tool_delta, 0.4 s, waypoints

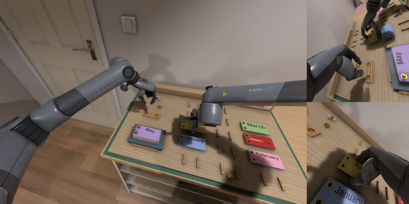R 198 521 387, 0 100 -1, 25 1 97, 54, tips 16 12 124, 27 82 125, 6 82 124, -13 40 60. L -26 436 470, 0 100 0, -97 0 -25, 7, tips 17 -29 123, 25 -63 125, 6 -44 75, -13 -40 67. Base. Camera 558, 0 68 73, 100 0 0

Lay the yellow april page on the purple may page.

R518487452500500500485t501510500i500495500m500494499r500501497 L500500500500500500501t500501500i500500500m500499499r500500500 B500500500
